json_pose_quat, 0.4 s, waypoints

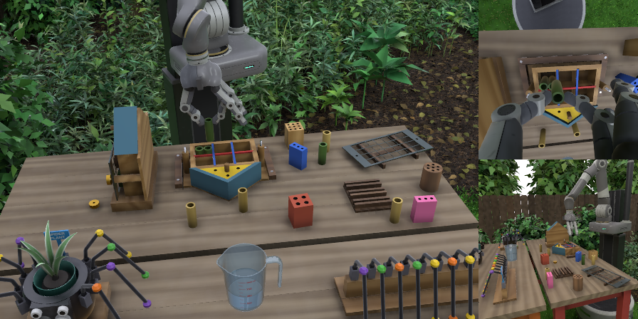R 353 -133 167, 4 7 -100, 42 91 8, 18, tips 0 -23 175, 30 99 175, 0 19 177, -30 99 175. Base. Camera 1534 -568 863, -76 34 -56, 43 90 -4
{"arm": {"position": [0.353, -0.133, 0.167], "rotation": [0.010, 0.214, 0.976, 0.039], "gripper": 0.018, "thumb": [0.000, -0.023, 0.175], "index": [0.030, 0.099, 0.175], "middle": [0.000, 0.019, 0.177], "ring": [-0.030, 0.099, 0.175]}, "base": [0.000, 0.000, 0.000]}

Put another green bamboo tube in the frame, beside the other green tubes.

{"arm": {"position": [0.337, -0.148, 0.158], "rotation": [0.004, 0.172, 0.984, 0.036], "gripper": 0.004, "thumb": [0.000, -0.014, 0.172], "middle": [0.000, 0.005, 0.172]}}
